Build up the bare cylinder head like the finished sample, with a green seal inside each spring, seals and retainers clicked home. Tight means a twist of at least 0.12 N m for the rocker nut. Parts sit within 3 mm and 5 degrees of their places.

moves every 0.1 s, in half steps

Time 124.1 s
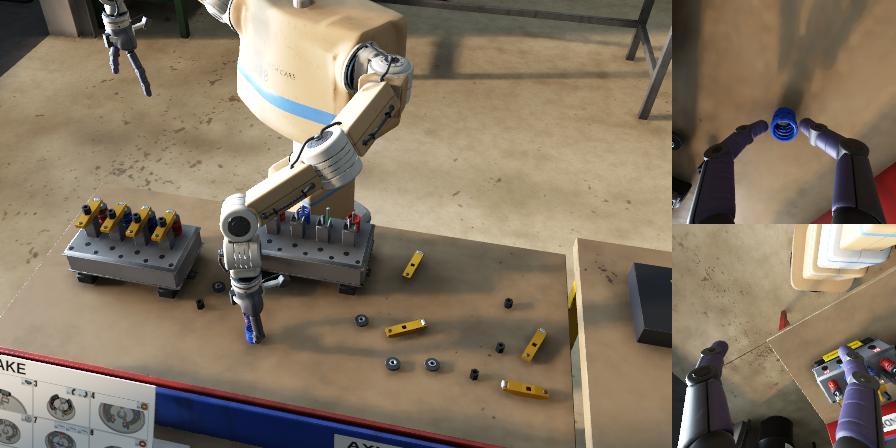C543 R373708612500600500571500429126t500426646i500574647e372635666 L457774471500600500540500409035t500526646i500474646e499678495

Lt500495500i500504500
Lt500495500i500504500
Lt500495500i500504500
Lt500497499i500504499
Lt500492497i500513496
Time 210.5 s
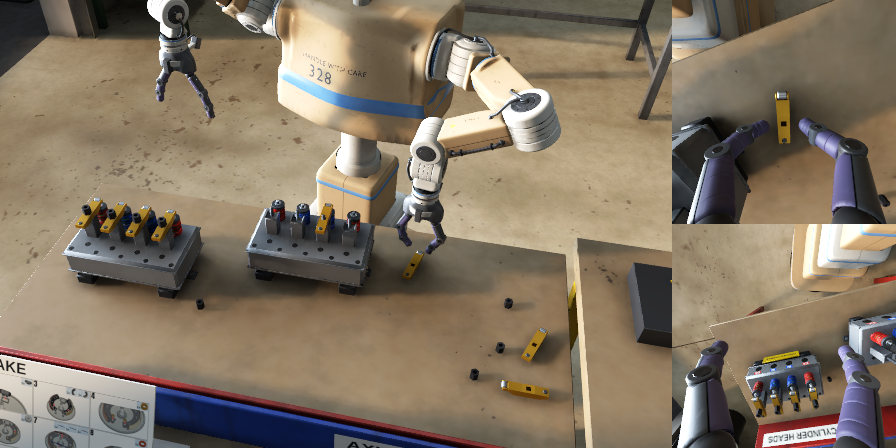C543 R411708585500600500589500453126t500426646i500574647e395635636 L550766527500600500589500454034t500526646i500475646e592668512

hold
hold
hold
hold
hold
L499496502
hold
L499498502
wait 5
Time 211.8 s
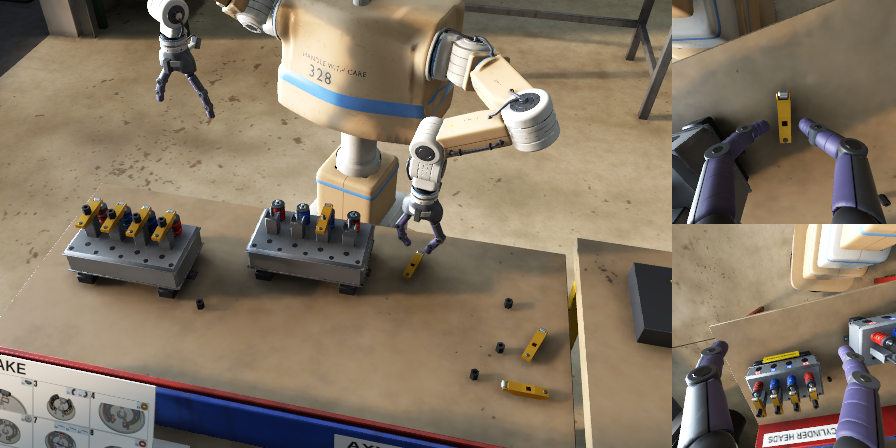C543 R411708585500600500589500453126t500426646i500574647e395635636 L549766527500600500589500454034t500526646i500475646e592668512

L501512502
L501530502500502500500
L502542501e497542495
L500544500
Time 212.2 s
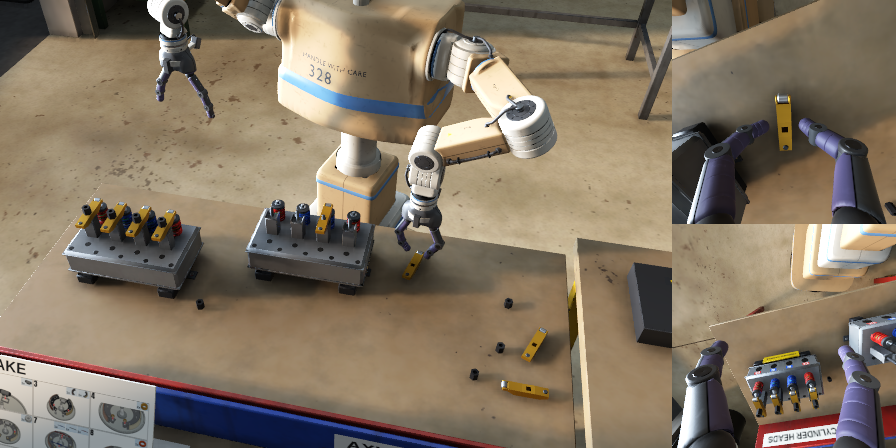C543 R411708585500600500589500453126t500426646i500574647e395635636 L549772527500600500588500453034t500526646i500475646e591673512

L501536502
L501524502
L501512502
L499506502
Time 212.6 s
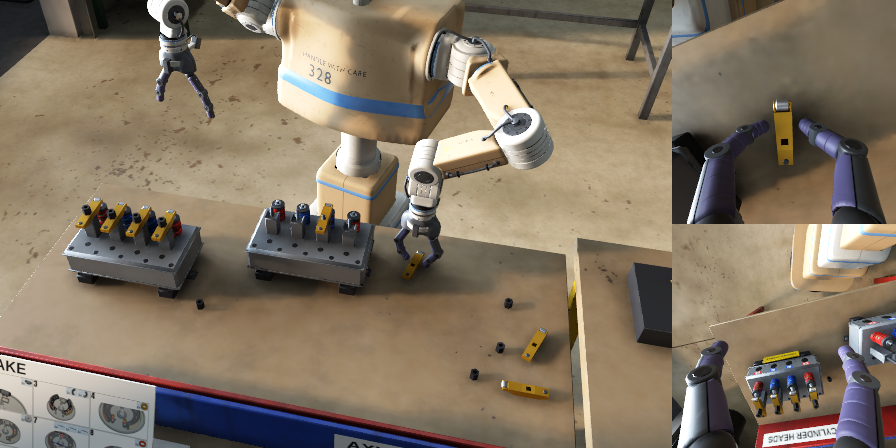C543 R411708585500600500589500453126t500426646i500574647e394635636 L549778527500600500588500453034t500526646i500475646e591678511

hold
hold
hold
Lt500494500i500504501
hold
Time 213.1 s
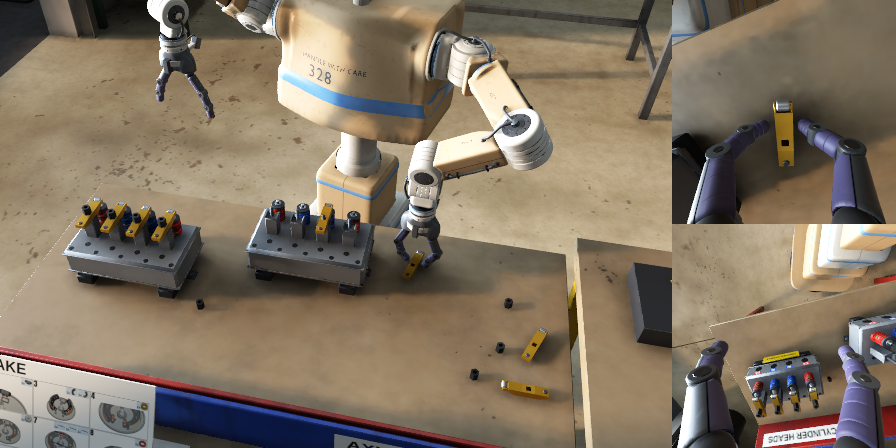C543 R411708585500600500589500453126t500426646i500574647e394635636 L549779527500600500588500453029t500523646i500476647e590678511

Lt500494499i500504500
Lt500494500i500506500
Lt500495500i500506500
Lt500495500i500505500
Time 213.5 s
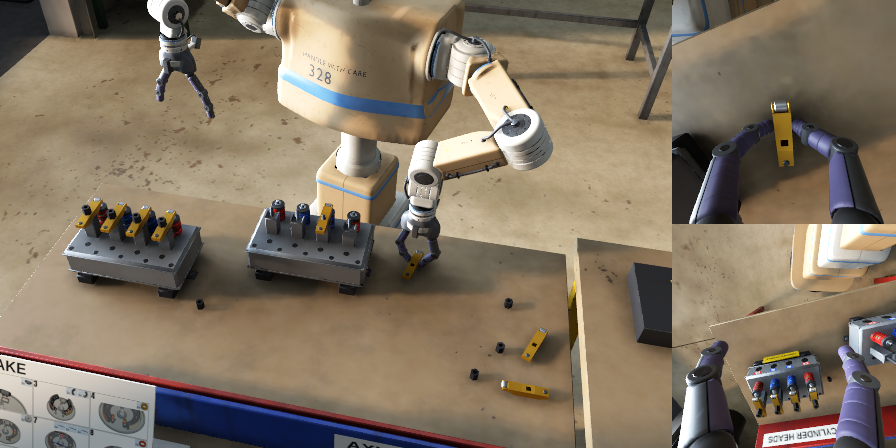C543 R411708585500600500589500453126t500426646i500574647e394635636 L549779527500600500588500453017t500516647i500482647e590678511

Lt500499500i500501500
Lt500491496i500514494
Lt500482492i500526488
Lt500476488i500534482
L499492502
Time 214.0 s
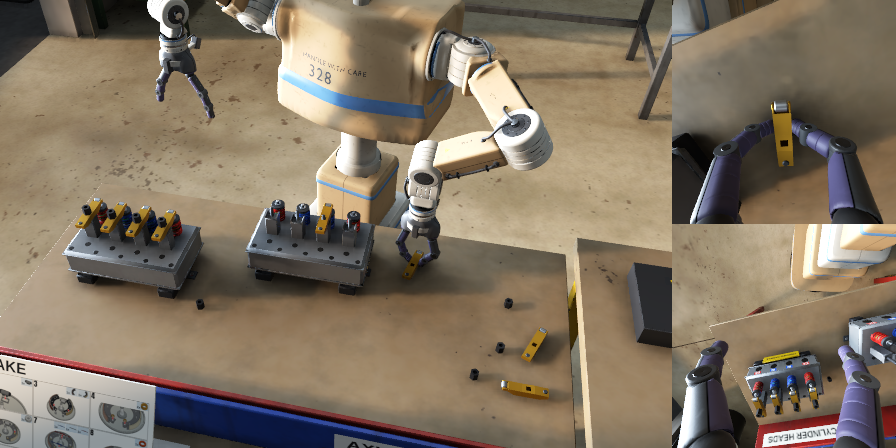C543 R411708585500600500589500453126t500426646i500574647e394635636 L549779527500600500588500453013t500514646i500484646e590678511

L498478501i500533482
L487460501500498500500
L471442500500496500500
L456426501500494500500
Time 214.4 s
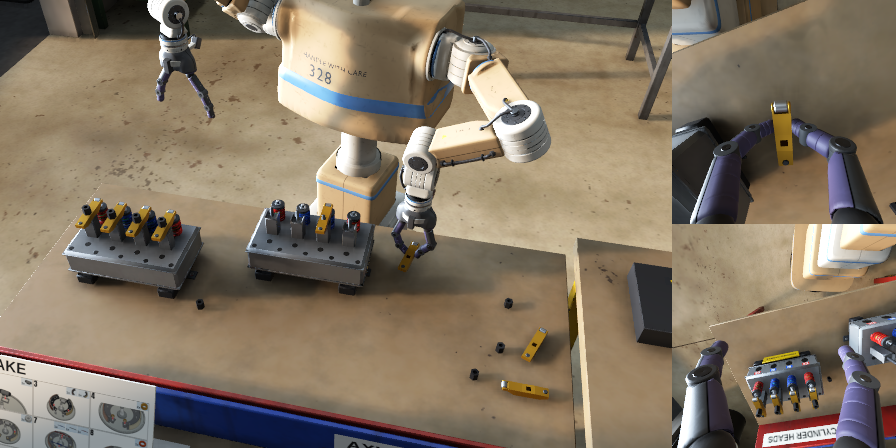C543 R412708585500600500589500453126t500426646i500574647e395635636 L546771527500600500589500454013t500514646i500484646e589673511

L446416500500488500500
L440412500500484500500
L436412499500484500500e447434511
L434410499500484500500e448432515
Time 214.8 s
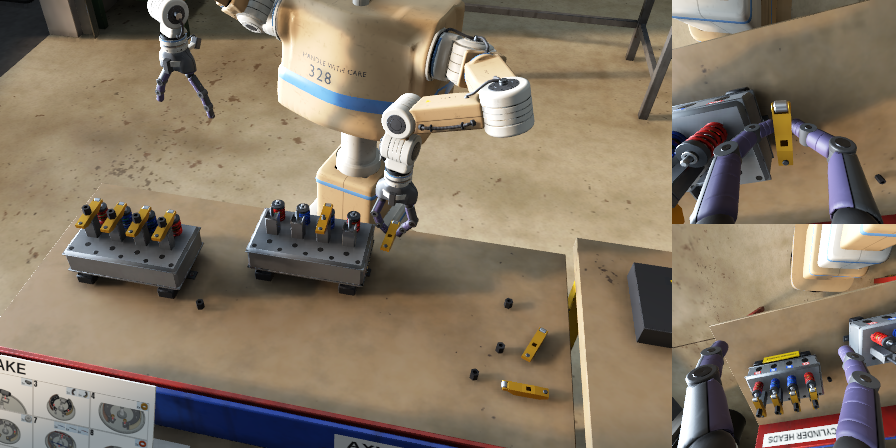C543 R411708585500600500589500453126t500426646i500574647e395635636 L532751526500600500594500465013t500514646i500484646e579661512

L434414499500484500500e448428523
L432418498500484500500e447432527
L430422499500484500500e445446526
L432440500500486500500e447468521
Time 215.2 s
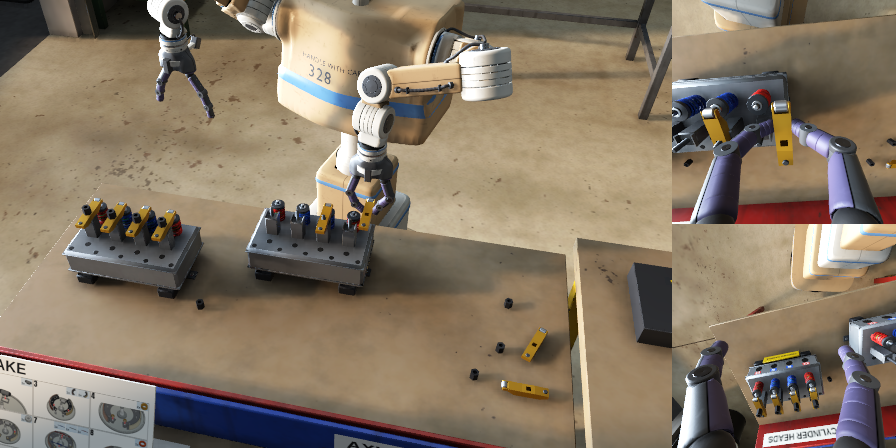C543 R411708585500600500589500453126t500426646i500574647e395635636 L517735526500600500597500476013t500514646i500484646e568647517

L440468498e450486515
L461492498500496500500e462498508
L482498499
L496500501
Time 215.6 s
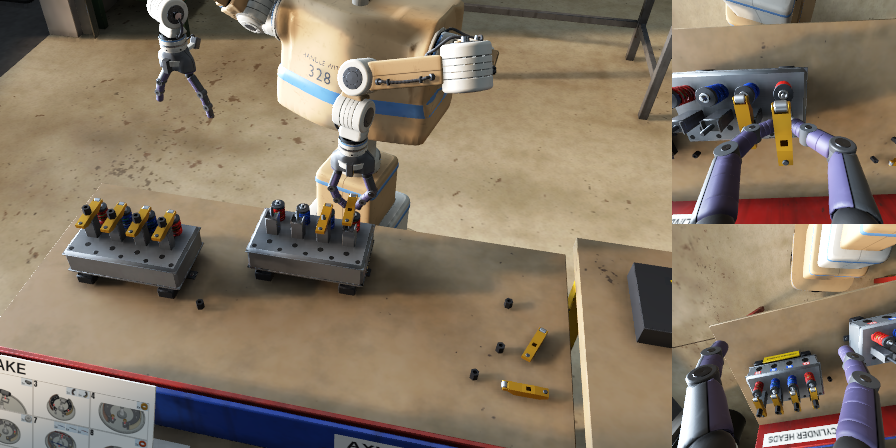C543 R411708585500600500589500453126t500426646i500574647e395635636 L510733526501600500598499479013t500514646i500484646e560645520

L502500501499500502500
hold
hold
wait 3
L506498502
